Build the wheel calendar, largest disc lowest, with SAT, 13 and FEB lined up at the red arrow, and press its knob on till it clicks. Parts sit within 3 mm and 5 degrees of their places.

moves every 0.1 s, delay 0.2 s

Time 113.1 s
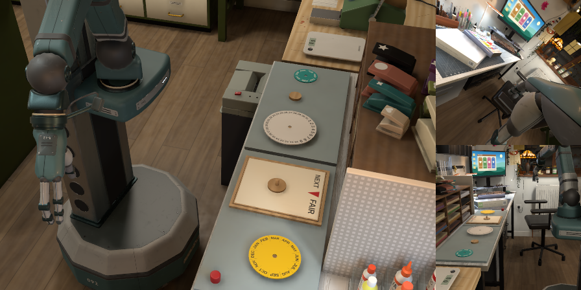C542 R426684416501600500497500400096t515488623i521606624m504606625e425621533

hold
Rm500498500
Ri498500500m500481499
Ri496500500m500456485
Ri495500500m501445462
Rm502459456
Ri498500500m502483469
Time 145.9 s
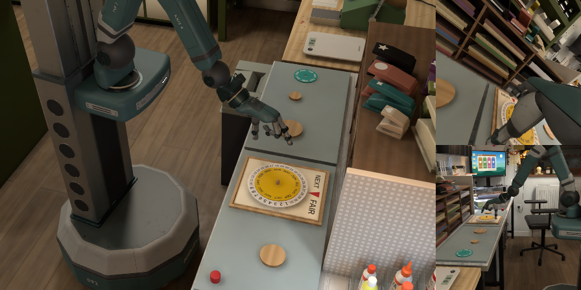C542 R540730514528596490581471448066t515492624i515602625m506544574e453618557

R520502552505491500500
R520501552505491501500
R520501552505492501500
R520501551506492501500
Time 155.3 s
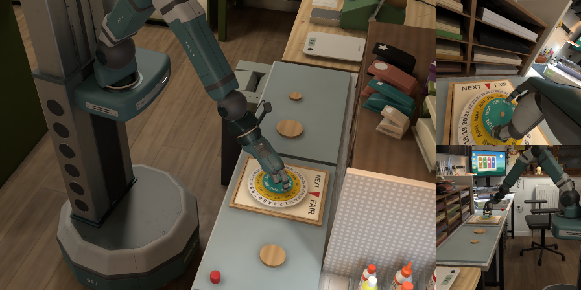C542 R540738481529595513544499410041t515508625i516583626m506544563e463627540

Rt500497500i499506500m500500506
Rt500495500i499508500m500500506
Rt500494500i500508500m500500506
Rt500497500m500500505
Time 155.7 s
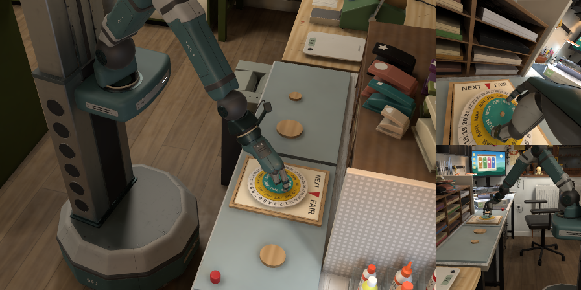C542 R540738481529595513544499410041t515508625i515584626m506544567e463627540

R500497500m500499504
R500491500
R500486500
R500485500
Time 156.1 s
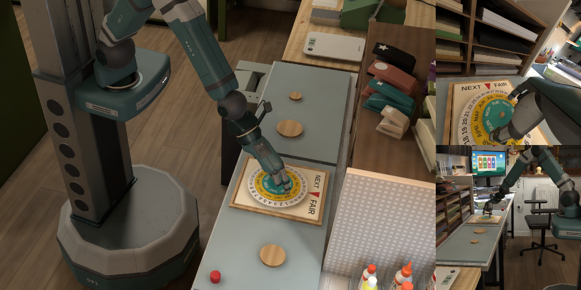C542 R540738481529595513544499410050t515502625i515591626m506544574e462627540

R500489500
hold
hold
hold
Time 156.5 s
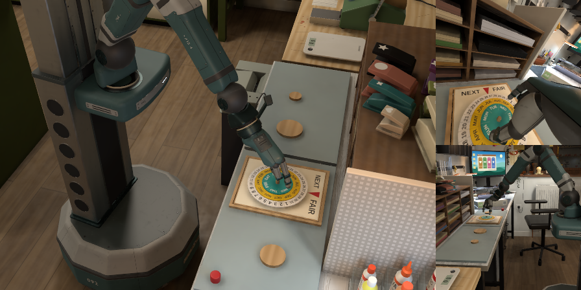C542 R540732481529595513544499410050t515503625i515591626m506543574e460625542

R498500496497498500500t500487499i500513498
R496500491495497501500t500485498i500514498
R493501486492496501500i500511498
R491501481489494501500
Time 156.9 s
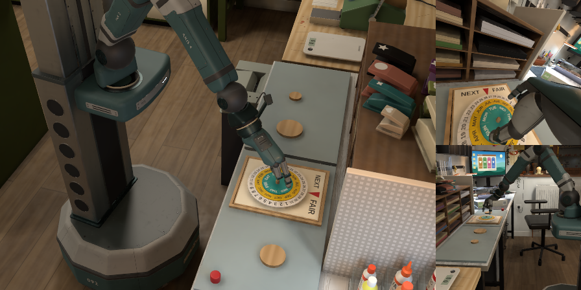C542 R540732480529595512545497411055t515499625i515595626m506543574e460625542

R490500478487494502500
R490500477486494502500
R489501476486494503500
R489502477486494503500
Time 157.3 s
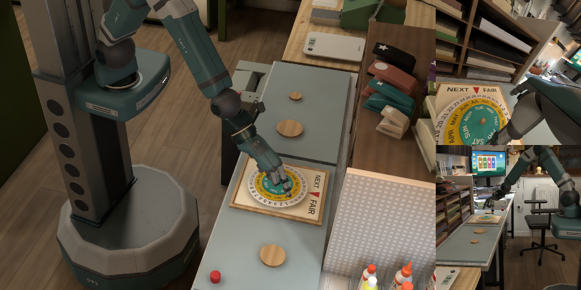C542 R537732472526597499552485416072t515488623i515605624m506543574e459626539

R491506479487495503500
R493510483489496503500
R496514489493497502500
R499514496
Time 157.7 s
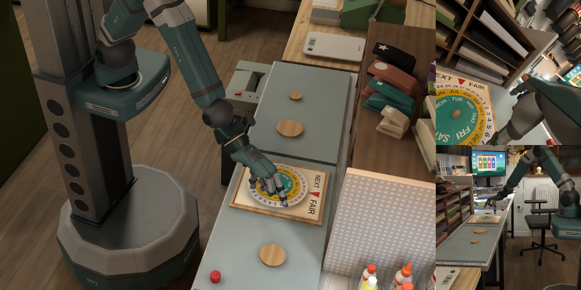C542 R532733462523596482560471426072t515488623i515605624m506543574e459628535

R502509501499499500500
R504503504
R499500510500499500500
R494500516500499500500
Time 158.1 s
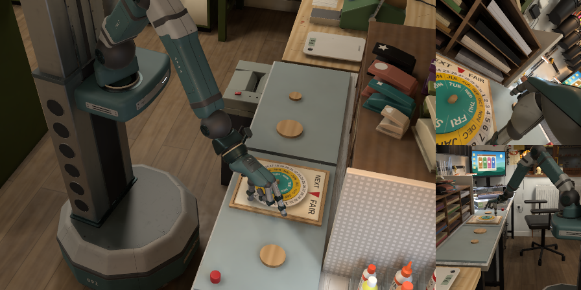C542 R532738459522595476563468430072t515488623i515606624m506543574e461631532

R493500522500498500500
R494500525500498500500t502500500
R497500527500497500500t503501501
R500500527500496500500t504501501
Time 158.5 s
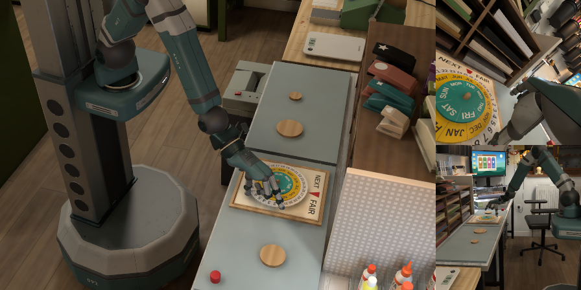C542 R530739465522595476565467431072t513487622i515606624m506543574e460629535

R505500526500496500500t503502501
R508501526501495500500t503502501
R512500525501495500500t502503501
R515500524500495500500
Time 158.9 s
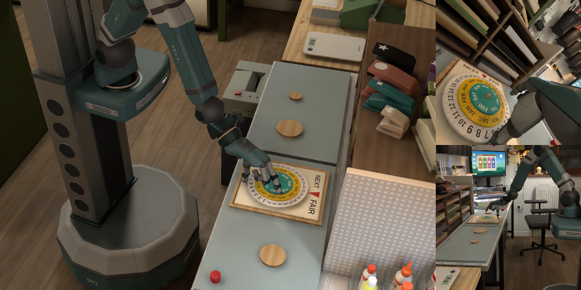C542 R530738477524594477569467435073t515486622i515606624m506543574e459626540

R517500522500494500500
R520500519500494500500
R522500517500495500500t499503500
R524500515500495500500
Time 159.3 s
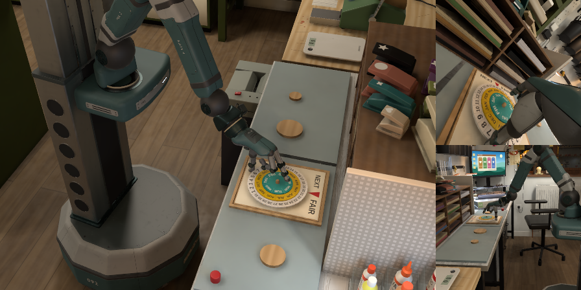C542 R536739488525595479574468441072t517487623i515606624m506543574e461625543

R525500512500495500500
R527500509500496499500t500503501
R528500505500497499500t499502500
R527500501500497500500t497503500
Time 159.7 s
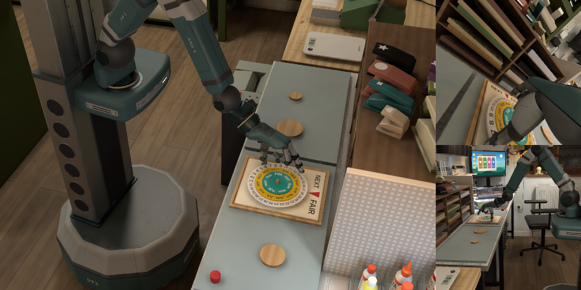C542 R546738494526595481578468447071t518488622i515606624m506543574e465626545

R524500499t496504500
R519499498500498500500
R512497502t495503500
R506495507500498500500
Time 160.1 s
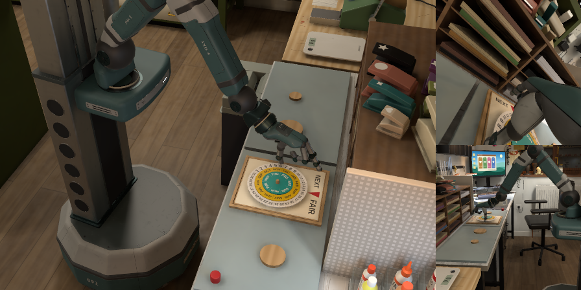C542 R557739495527595483580468450070t518490622i515606624m506543574e470630544

hold
Rt500497501
Rt502496501
Rt502496500
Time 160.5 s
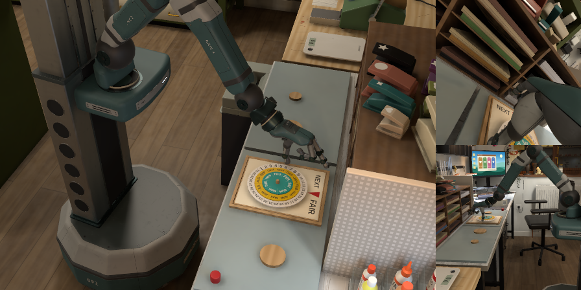C542 R561737496528595483581468452067t513493622i515606624m506543574e471630545

hold
hold
hold
hold
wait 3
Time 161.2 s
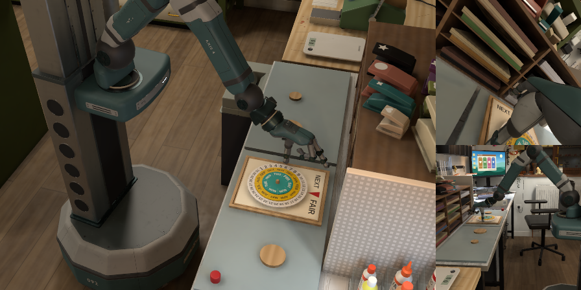C542 R561737496528595483581468452072t515488623i515606624m506543574e471630545

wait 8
R501492503t500513502i500487502
R500484503t500516502i500483502
R489483489501503500500t500514501i500485501
R479486471502508500500t500510500i500489500
R472491461504511500500t500509500i500490500
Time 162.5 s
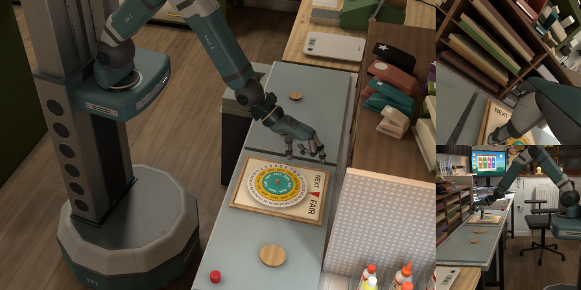C542 R560733496528595483581468452052t515501625i515591626m506543574e469628546

R470495457505513500500t500510500i500489500
R468499455505514500500t500509500i500495500
R467500454505514499500t500508500i500495500
R467501454505514499500t500506499i500490499m500500499
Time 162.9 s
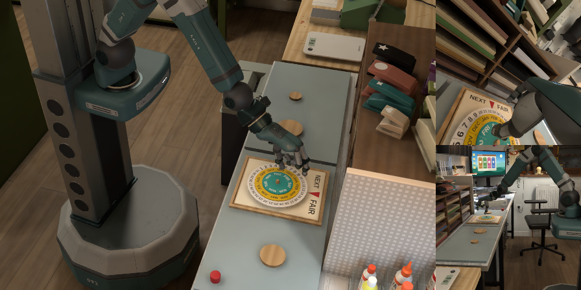C542 R548729480525596485571471436034t515512625i515578626m506543574e463626543

R467501454505513500500t500501500i500497500m500501500
R467500454505513500500t501508498i501491498m500500499
R467500454505514499500t500501500i500503500m500500501
R467501454505514498500
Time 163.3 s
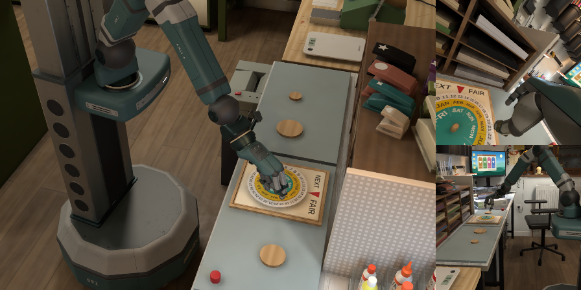C542 R535730460523596488556476421025t515518625i515572625m506544574e459627537

R466501454505513498500
R466500455505513499500
R467500455505513499500
R467502455505512498500
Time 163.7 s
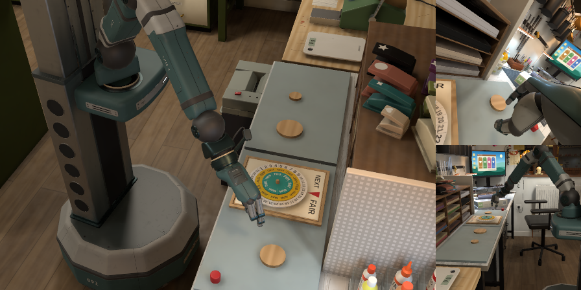C542 R521730441523597491538482409024t515520624i515574625m506543575e456630529

R467504455504512499500
R468508458505511500500
R472511463506509500500
R480512473505507501500
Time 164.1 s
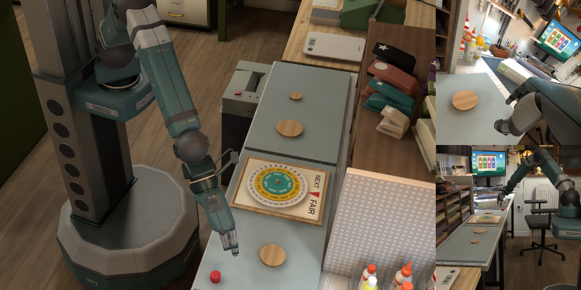C542 R507732422524597495520490403024t515520624i515574625m506543575e453635520

R487511483504504501500
R493507492
R497502498501500501500
R499499500
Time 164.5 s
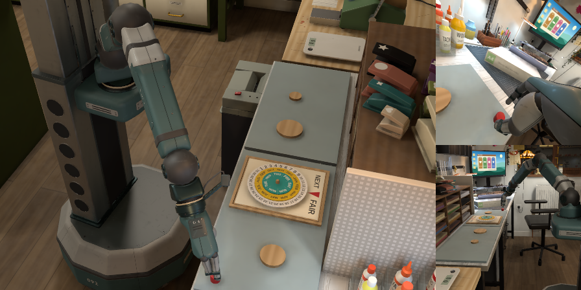C542 R500737412523597500512497401024t515520624i515574625m506543575e451643511

hold
R500501500
R500505500
R500510500
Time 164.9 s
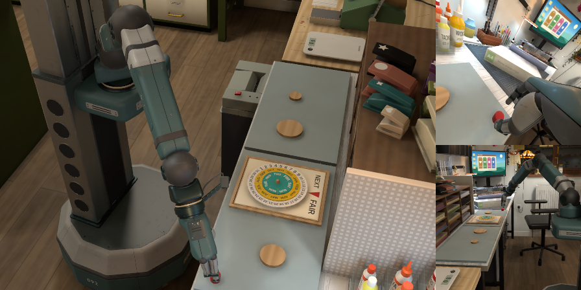C542 R500737412522598501512498401024t515520624i515574625m506543575e451644511

R500513500
R500514500
R500511500
R500508500
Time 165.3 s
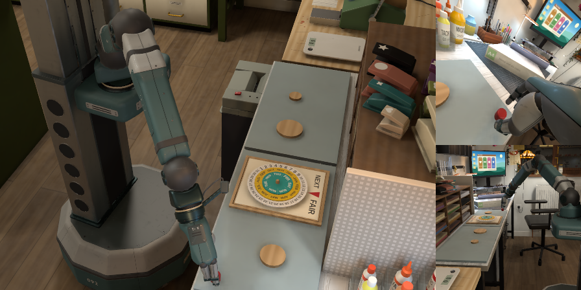C542 R500741412522598501512498401024t515520624i515574625m506543575e452645509

R500504500
hold
R500500500
hold
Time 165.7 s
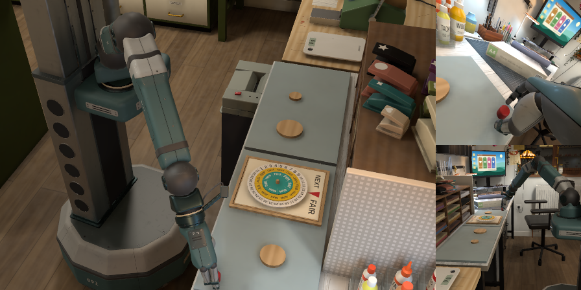C542 R500744412522598501512498401024t515520624i515574625m506543575e452647508

Rt500505500i500495500
hold
Rt500505500i500495500
Rt500504500i500495500
Rt500504500i500495500
Rt500504500i500495500
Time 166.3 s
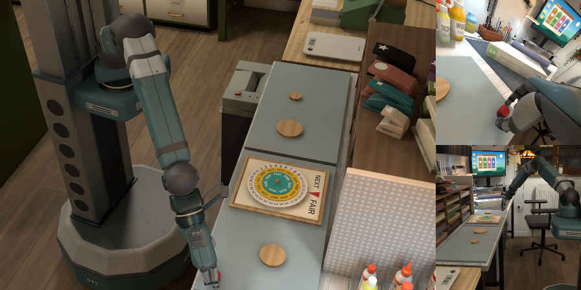C542 R500744412522598501512498401017t516525624i515569625m506543575e452647508

Rt500505500i500495500
Rt500505500i500495500
Rt500506498i501494498m500500499
Rt501520493i503480492m500500497
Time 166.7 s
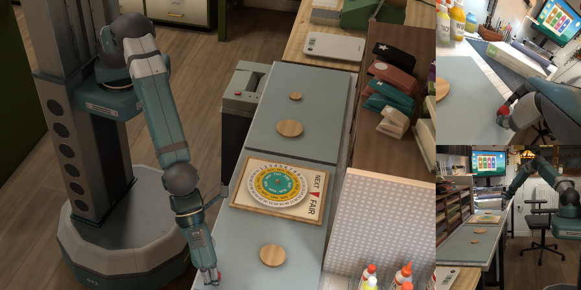C542 R500744412522598501512498401010t516529625i515564626m506543575e452647508

Rt503532486i506469485
Rt504536483i506466483m500500497
Rt505536483i507466482m500500497
Rm500500497
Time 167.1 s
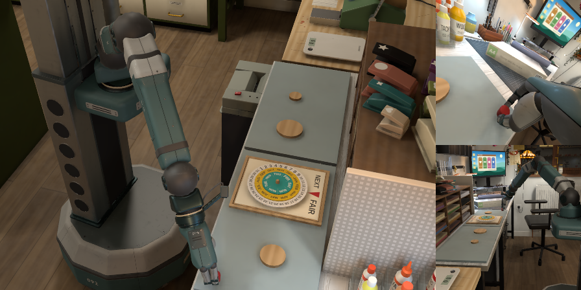C542 R500744412522598501512498401007t515531624i515562625m507544572e452647508

Rm500500497
Rm500500497
hold
Rm500500497
hold
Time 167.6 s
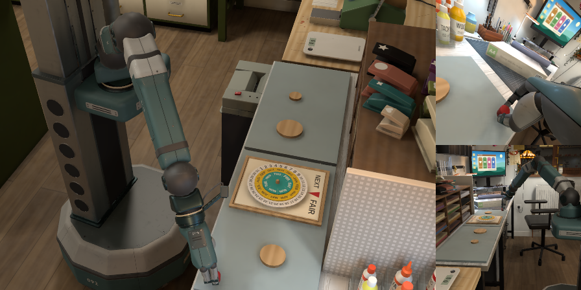C542 R500744412522598501512498401007t515532624i516562625m507544568e452647508

Rm500500497
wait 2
R500492501499500499500m500501499
R501483502
R503473506498499499500
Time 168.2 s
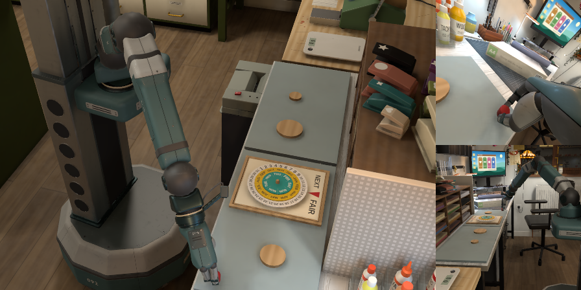C542 R500744412522598501512498401007t515532624i516562625m507544564e452647508

R506467511498498499500
R513471523498496499500
R520480535499495500500
R525490541500493500500
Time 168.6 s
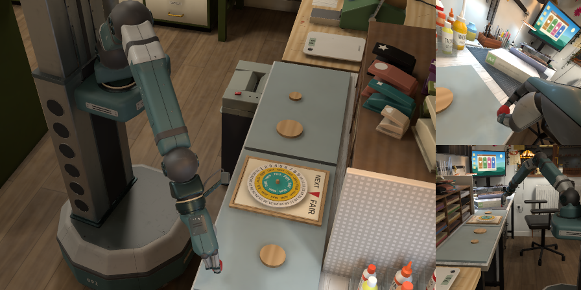C542 R501733414523597498513495401007t515532624i516562625m507545563e451641513

R527497544500493500500
R527500545500492500500
R527501545501492500500
R528500545501492500500
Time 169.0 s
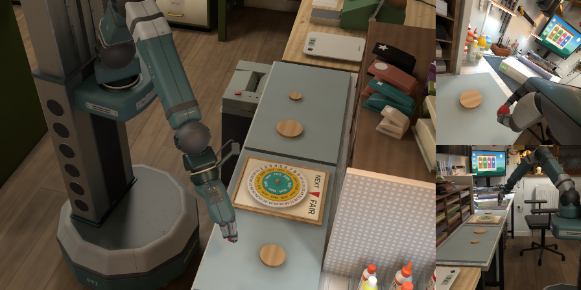C542 R511728431524597499523493403007t515532624i516562625m507545563e452632524

R528500544501492500500
R528500545500491500500
R528500545500491500500
R528500545501491500500
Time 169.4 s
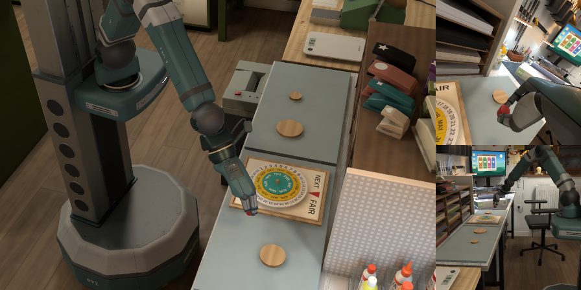C542 R522728450524597502534494406007t515532624i516562625m507545563e454627532

R527501545501491500500
R525504541501491501500
R522508536501492501500
R517511526502495501500
